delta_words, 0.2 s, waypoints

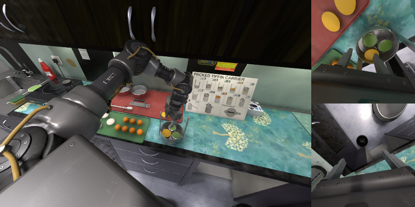R 605 337 -108, 0 100 0, -84 0 54, 110. L 82 567 426, -18 98 -7, 39 0 -92, 62. Base. Head 33 44. Camera 664, 0 69 72, 100 0 0

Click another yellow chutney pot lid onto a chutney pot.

R left 1 away 1 L left 11 down 4 away 55 tipaway 2 ccw 10 tipright 4 B500500500
